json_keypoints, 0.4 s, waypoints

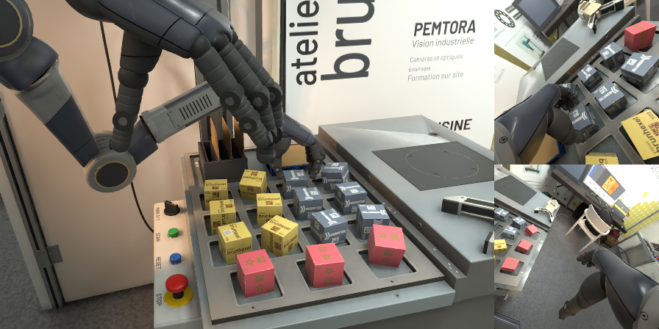R 398 -24 1040, 0 0 -100, 100 0 0, 96, tips 15 -12 123, 21 106 124, 4 106 125, -13 107 122, -28 104 102. L 525 437 766, 0 0 -100, -99 -12 0, 56, tips 15 -12 125, 21 -82 125, 4 -83 125, -13 -83 122, -27 -85 109. Base. Camera 458 -308 1157, -5 89 -44, 100 4 -2
{"right": {"points": [398.7, -23.5, 1160.1, 340.5, -23.7, 1040.2, 456.5, -23.8, 1039.9], "thumb": [14.9, -12.0, 123.1], "index": [21.1, 105.6, 124.2], "middle": [3.9, 106.3, 125.3], "ring": [-12.5, 106.7, 121.6], "little": [-28.1, 104.4, 102.2]}, "left": {"points": [525.4, 437.0, 885.9, 487.9, 432.3, 765.9, 562.9, 441.3, 765.9], "thumb": [14.8, -12.2, 124.5], "index": [20.9, -82.4, 125.5], "middle": [4.1, -83.2, 125.4], "ring": [-12.6, -83.0, 121.6], "little": [-27.4, -84.7, 109.4]}, "base": [0.0, 0.0, 0.000]}

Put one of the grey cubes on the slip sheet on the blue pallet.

{"right": {"points": [398.7, -23.4, 1159.9, 340.5, -23.6, 1040.0, 456.5, -23.6, 1039.9]}, "left": {"points": [525.1, 436.1, 875.6, 495.0, 432.3, 755.5, 555.5, 439.5, 755.6], "thumb": [15.2, -19.0, 124.6], "index": [20.9, -75.2, 125.5], "middle": [4.1, -75.6, 125.4], "ring": [-12.6, -74.1, 121.6], "little": [-27.4, -76.6, 109.4]}, "base": [-0.2, 0.1, 0.000]}
